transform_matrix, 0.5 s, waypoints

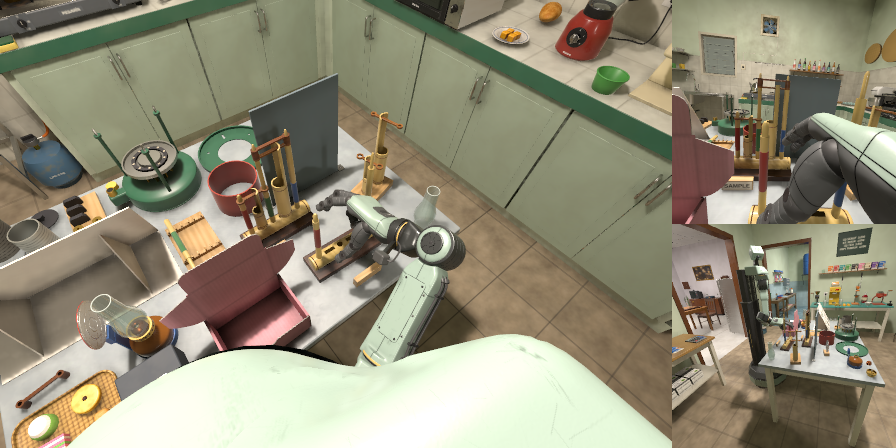R 417 -304 163, 46 44 -77, 88 -35 32, 108, tips 19 -7 148, 31 120 150, 8 119 150, -13 48 79. Base. Head -39 55. Camera 86 -45 793, 45 -36 -82, -63 -78 0
matrix: 0.127 0.880 0.458 0.417 0.829 -0.348 0.439 -0.304 0.545 0.324 -0.773 0.163; gripper: 0.108; thumb: 0.019 -0.007 0.148; index: 0.031 0.120 0.150; middle: 0.008 0.119 0.150; ring: -0.013 0.048 0.079
base: 0.000 0.000 0.000
head: -0.680 0.961

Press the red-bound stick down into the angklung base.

matrix: 0.106 0.909 0.404 0.441 0.969 -0.186 0.163 -0.311 0.223 0.374 -0.900 0.163; index: 0.030 0.120 0.150; middle: 0.008 0.120 0.150
base: 0.000 0.000 -0.001
